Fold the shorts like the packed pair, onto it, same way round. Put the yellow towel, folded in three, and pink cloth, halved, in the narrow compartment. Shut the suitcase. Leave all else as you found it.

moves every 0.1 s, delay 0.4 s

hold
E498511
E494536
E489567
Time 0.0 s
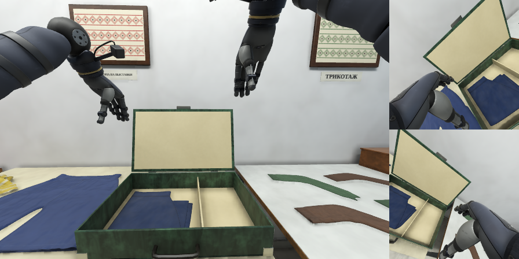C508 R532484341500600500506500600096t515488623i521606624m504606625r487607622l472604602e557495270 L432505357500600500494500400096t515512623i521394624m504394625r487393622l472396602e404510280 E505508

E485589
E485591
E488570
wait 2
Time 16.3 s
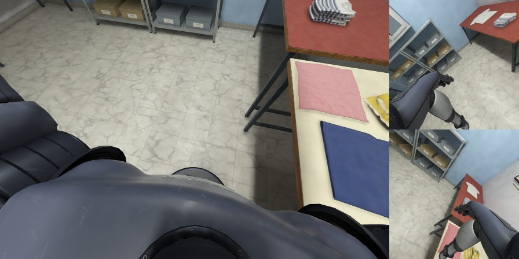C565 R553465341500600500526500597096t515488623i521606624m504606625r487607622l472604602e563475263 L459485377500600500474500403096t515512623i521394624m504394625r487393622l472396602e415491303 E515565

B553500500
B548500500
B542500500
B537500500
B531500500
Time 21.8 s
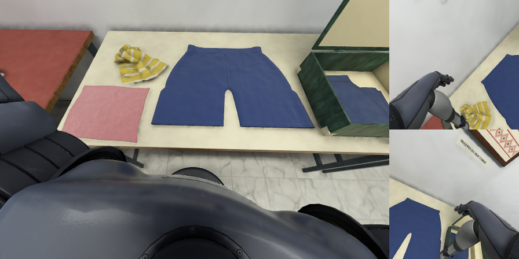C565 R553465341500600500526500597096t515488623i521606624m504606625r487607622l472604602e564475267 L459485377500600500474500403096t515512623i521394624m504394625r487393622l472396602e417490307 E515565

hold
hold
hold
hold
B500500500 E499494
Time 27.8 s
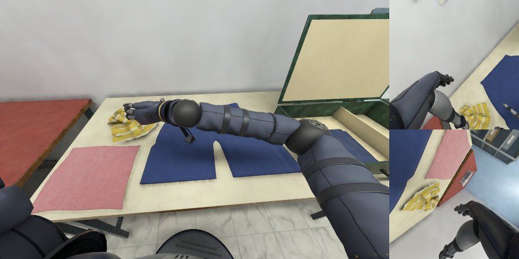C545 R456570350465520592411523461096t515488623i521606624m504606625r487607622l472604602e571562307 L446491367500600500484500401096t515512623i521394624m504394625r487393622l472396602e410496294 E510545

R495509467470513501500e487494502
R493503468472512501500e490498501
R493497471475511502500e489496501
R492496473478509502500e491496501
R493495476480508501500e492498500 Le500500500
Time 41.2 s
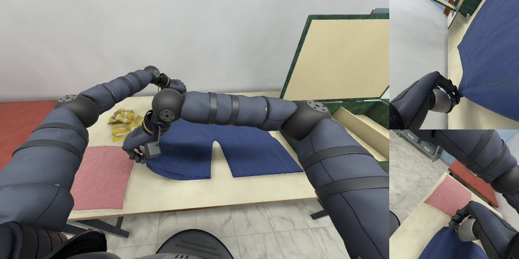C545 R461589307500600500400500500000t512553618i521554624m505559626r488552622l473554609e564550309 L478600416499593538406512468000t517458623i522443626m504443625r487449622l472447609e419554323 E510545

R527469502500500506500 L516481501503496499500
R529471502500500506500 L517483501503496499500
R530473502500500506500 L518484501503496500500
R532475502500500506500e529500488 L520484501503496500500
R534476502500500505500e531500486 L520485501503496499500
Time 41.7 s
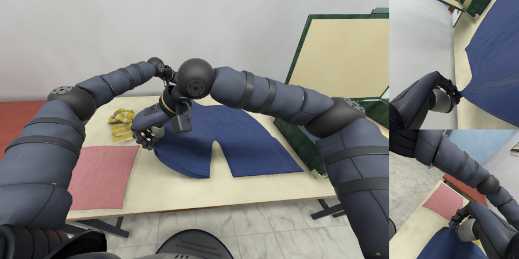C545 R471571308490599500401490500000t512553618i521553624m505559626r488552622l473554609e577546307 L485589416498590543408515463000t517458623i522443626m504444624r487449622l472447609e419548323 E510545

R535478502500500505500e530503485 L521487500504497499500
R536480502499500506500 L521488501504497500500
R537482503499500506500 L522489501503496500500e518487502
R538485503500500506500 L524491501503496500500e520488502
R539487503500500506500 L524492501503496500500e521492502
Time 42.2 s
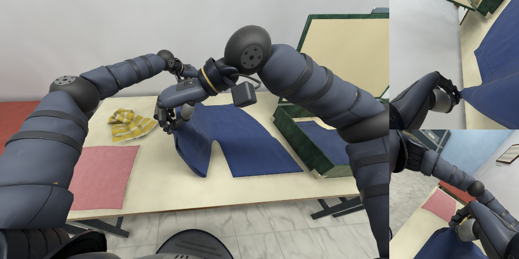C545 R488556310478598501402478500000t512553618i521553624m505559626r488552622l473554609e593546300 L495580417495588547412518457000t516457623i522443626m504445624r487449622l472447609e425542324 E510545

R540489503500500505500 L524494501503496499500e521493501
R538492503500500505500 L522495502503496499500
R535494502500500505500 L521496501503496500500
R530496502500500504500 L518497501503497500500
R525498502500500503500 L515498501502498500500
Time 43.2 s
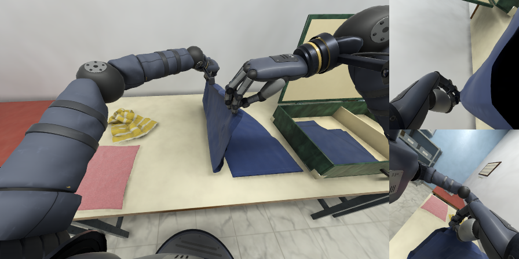C545 R525544313459591501409459500000t512553618i521553624m505560626r488552622l473554609e619558281 L517573419489583555418524448000t516457623i522443626m504445624r487449622l472447609e445535326 E510545

R499499500
hold
hold
hold
Rt508522486m500485493
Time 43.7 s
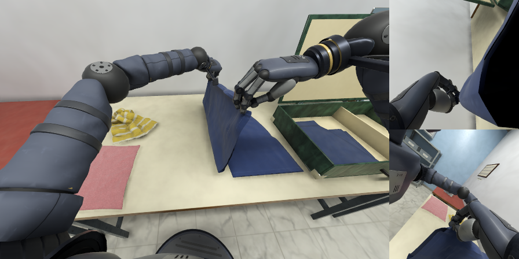C545 R530544313457590500410457499000t512554618i521552624m505560626r488552622l473554609e621560279 L520573419489582556418524448000t516457623i522443626m504445624r487449622l472447609e447535326 E510545

Rt508519488i499490495l500499500
hold
hold
hold
Rm501483492
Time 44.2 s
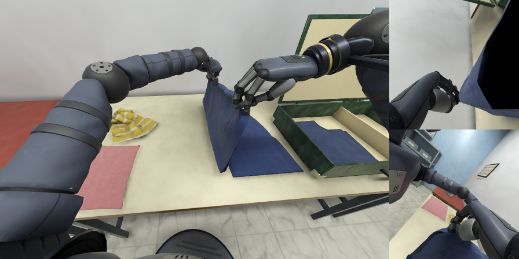C545 R529544313457591500409457500000t511558616i520544620m504561627r488553622l473554609e621560279 L520573419489582556418524448000t516457623i522443626m504445624r487449622l472447609e447535326 E510545

hold
hold
hold
hold
hold
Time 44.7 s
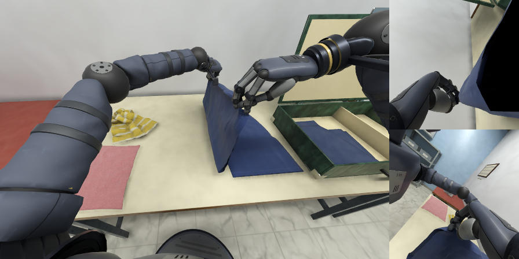C545 R529544313457590500410457500000t512559616i521543620m504561627r488553622l473553609e621560279 L520573419489582556418524448000t516457623i522443626m504445624r487449622l472447609e447535326 E510545

hold
hold
hold
hold
hold
hold
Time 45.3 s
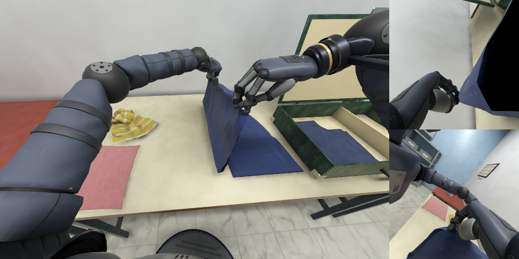C545 R529544313457590500410457500000t512559616i521543620m503561627r488553622l473553609e621560279 L520573419489582556418524448000t516457623i522443626m504445624r487449622l472447609e447535326 E510545

hold
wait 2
L498499500500499500500
R499499500 L497499500 B500500498
R498499500 L497500500 B500500495
R498500500 L497500500 B500500493
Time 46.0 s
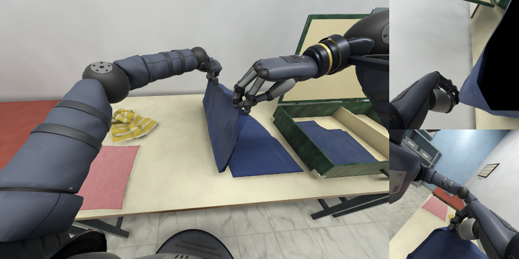C545 R529544313457590500410457500000t512559616i521543620m503561627r488553622l473553609e621560279 L520573419489582556418524448000t516457623i522443626m504445624r487449622l472447609e447535326 E510545

R498500500500499500500 L495500501500499500500 B500500491
R496500501 L491499501 B500500489
R494499502500498500500 L488499501500498500500 B500500487
R493499502500498500500 L486499501500498500500 B500500486
R492500502500498500500e496496505 L483500501500498500500 B500500484
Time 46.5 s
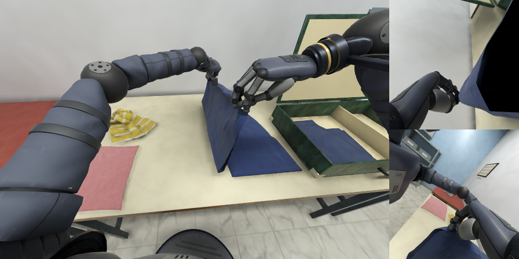C545 R529544313457591500409457500000t512559616i521543620m503561627r488553622l473553609e621559279 L519573419488582556419524447000t516457623i522443626m504445624r487449622l472447609e447535326 E510545

R491500502500497500500 L480500501500497500500 B500500483
R490499502500497500500 L478500501500496500500 B500500481
R488499503500497500500 L477500501500496500500 B500500480
R487499503500496500500 L475500501500497500500e483495497 B500500479
R487500503500496500500 L472500501500496500500 B500500479
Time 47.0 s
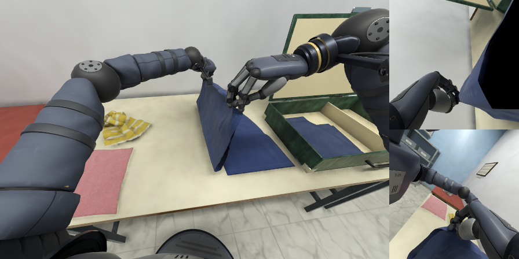C545 R526544314458591498410458497000t512559616i521543620m503561627r488553622l473553609e618559282 L512573420486582555421524444000t516457623i522443626m504445624r487449622l472447609e441534325 E510545

R486500502501496500500 L471499500500496500500 B500500478
R485499502501496500500 L470500499500496500500 B500500477
R485499503500496500500 L469500499500495500500 B500500476
R485500503500496500500 L469500499500495501500 B500500476
R485500502500495500500 L469500498500496500500e480496493 B500500476
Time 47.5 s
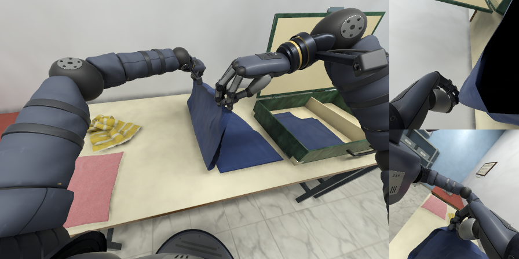C545 R519544316458591495410458490000t512559616i521543620m503561627r488553622l473553609e612558288 L498573420483582554425525439000t516457623i522443626m504445624r487449622l472447609e431533324 E510545

R484499502500495500500 L467500497500496500500 B500500477
R483499501500495500500 L466499497500495500500 B500500477
R483500501500496500500 L467500496499495500500 B500500477
R484500501501496500500 L469499496499495500500 B500500478
R486499501501496500500 L470499495500495500500 B500500479
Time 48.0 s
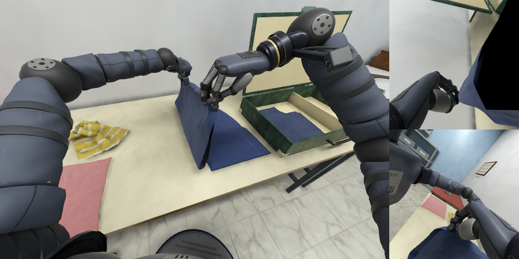C545 R511544317459591492411458483000t512559616i521543620m503561627r488553622l473553609e604558294 L481573420478582553430525433000t516457623i522443626m504445624r487449622l472447609e420532320 E510545

R485499500500495500500e487496507 L470499495500496500500e481498489 B500500480
R485500500500496500500 L471500495500496500500e483497489 B500500481
R486500500500496500500 L472500494500496500500 B500500482
R487499500500496501500 L474500494500496501500 B500500484
R488499499500497501500 L476500494500496501500 B500500486
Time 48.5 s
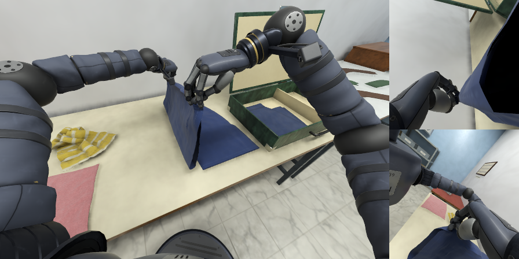C545 R502544318460591488413458475000t512559616i521543620m503561627r488553622l473553609e596557299 L463573417474582550437524427000t516457623i522443626m504445624r487449622l472447609e408532315 E510545

R489499499500497500500 L478500495500497500500 B500500488
R490499499500497500500 L481499495500497500500 B500500489
R492500499500498500500 L483499495500497500500 B500500491
R493500499500498500500 L486499496500498500500 B500500493
R494500500501498500500 L488499497500498500500 B500500495
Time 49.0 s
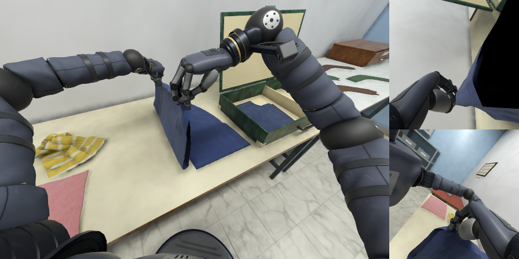C545 R494544318460590485415457469000t512559616i521543620m503561627r488553622l473553609e588555303 L448573414469582548442524422000t516457623i522443626m504445624r487449622l472447609e399532309 E510545

R495500499 L491500497 B500500497
R496499499500499500500 L492500497500499500500
R497499499 L494500498500499500500
R498500499500499500500 L496500499
L498500499
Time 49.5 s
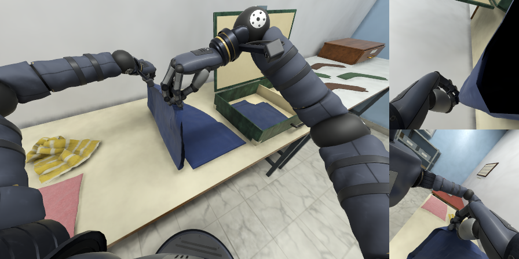C545 R490544318461591483417458464000t512559616i521543620m503561627r488553622l473553609e583555305 L439573412467582547446524420000t516457623i522443626m504445624r487449622l472447609e394533306 E510545

hold
R500499500
hold
hold
hold
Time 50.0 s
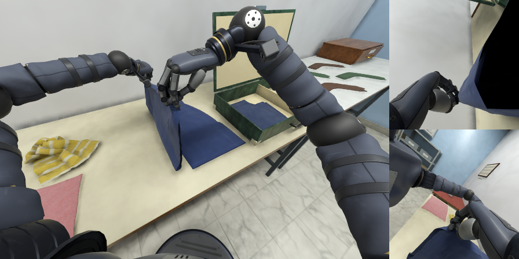C545 R488544317461591483417458463000t512559616i521543620m503561627r488553622l473553609e582555305 L436573411467582546447524419000t516457623i522443626m504445624r487449622l472447609e392534304 E510545

hold
hold
hold
hold
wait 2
R505500502 L504500501
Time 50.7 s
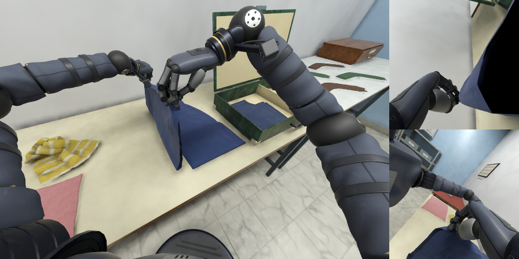C545 R488544318461591483417458463000t512559616i521543620m503561627r488552622l473553609e582554305 L436573411467582546447524419000t516457623i522443626m504445624r487449622l472447609e392533304 E510545

R510499504 L508500503499501500500
R516499507500500499500 L511500506
R521501510 L513499507499501500500
R526502513501500499500 L515500508499501500500
R530504514501500498500 L518501509499501500500
R533506516501500497500 L520503510499502500500
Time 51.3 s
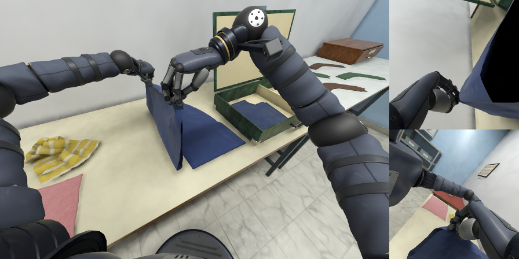C545 R491544319462591483417458463000t512559616i521543620m503561627r488552622l473553609e583555305 L439573412467583546446524419000t516457623i522443626m504445624r487449622l472447609e393533305 E510545

R535509517501499498500e513499495 L521504511499502501500
R535511517501499498500 L521506512499502501500
R534513516501499498500 L521507511499502500500
R533516516501500497500 L520508511499502500500
R532518516502500497500 L519509510499502500500e520502511
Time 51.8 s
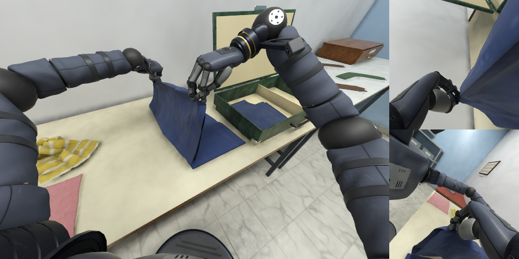C545 R505546326464592484416461463000t512559616i521543620m503561627r488553622l473553609e588556303 L447574416468584545444522420000t516457623i522443626m504445624r487449622l472447609e401533311 E510545

R530520515502499496500 L518511510498502500500e521501510
R529521514503499493500 L517512510499502500500e520505510
R527523513504500491500 L517514509499502501500
R525525512504500491500 L516515508499502501500
R523527511504499491500 L515515508499502500500
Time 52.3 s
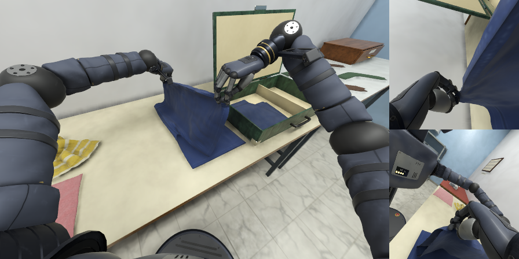C545 R525555336469594486415466461000t512559616i521543620m503561627r488553622l473553609e595557300 L459578423469585544441519422000t516457623i522443626m504445624r487449622l472447609e412534318 E510545

R522529510505499491500e506501497 L514516508499502500500
R519531510505500491500e507502496 L513517508499502500500
R517532509505500490500 L512518507499502500500
R515531507504499491500 L511518505498502501500
R512530506504499492500 L509517505
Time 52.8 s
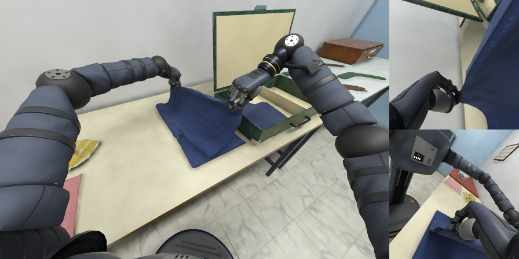C545 R538567343482598491411480458000t512559616i521543620m503561627r488553622l473553609e598558298 L467586427470585543438517423000t516457623i522443626m504445624r487449622l472447609e422538323 E510545

R509531505504500492500 L507517504499501500500
R508530504504500492500 L507518503499502500500
R506529503504500493500 L505517503
R504527502503500494500 L505516502499501500500
R503524501502499496500e502506497 L503514502499501500500
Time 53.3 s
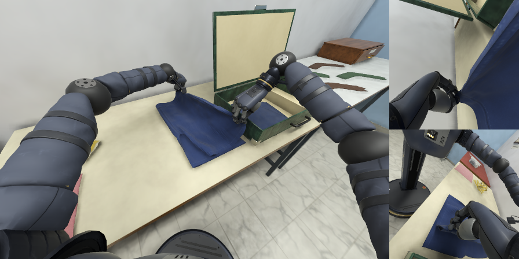C545 R548587348500600500410500456000t512559616i521543620m503561627r488553622l473553609e600561296 L474596431471587541435514425000t516457623i522443626m504445624r487449622l472447609e431545326 E510545

R502522501501499498500e502505497 L503512501499502501500
R502521500r500498500 L502512501
R501521500 L501512501499501500500
R500519500501500499500 L501512501
R499516500 L501510500
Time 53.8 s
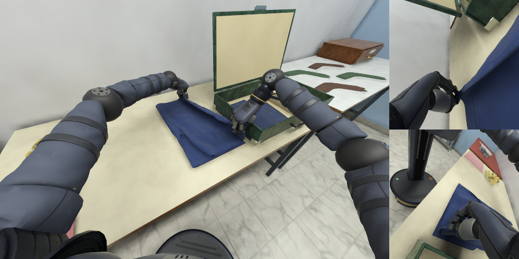C545 R551602350511599506411512456000t512559616i521543620m503561627r488552622l473553609e602567295 L477606432472587540433512426000t516457623i522443626m504445624r487449622l472447609e436552327 E510545

R499511499 L500507500
R500507499 L499504500
L500502500499501500500
R500501500
L500500500500500500500
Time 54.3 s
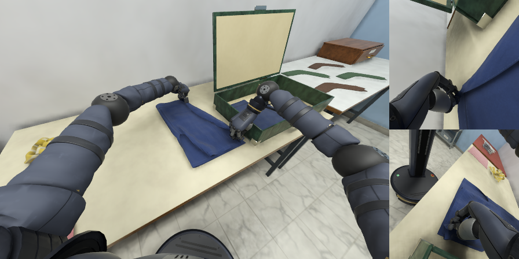C545 R552612350512599506411514456000t512559615i521543620m503561627r488551622l473553609e602571294 L477611433472588539432511427000t516457623i522443626m504445624r487449622l472447609e439556327 E510545

hold
hold
hold
R498489499499500502500 L498494499
R495477498498500503500 L496488498501499500500
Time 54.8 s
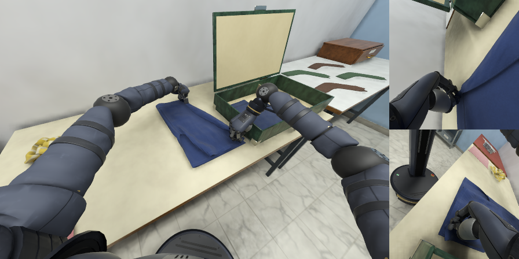C545 R552613350512599506411514456000t512559615i521543620m503561627r488551622l473553609e602572293 L477612433472588539432511428000t516457623i522443626m504445624r487449622l472447609e440557327 E510545

R493472496498501504500 L494485496e486485500
R491472495498501504500 L493485495501499500500
R491472494498500504500 L492484496502498500500
R489473493498500504500 L492485496
R488472493498501504500 L491485495501499499500
R486472493498501504500e498491503 L490484494501499499500
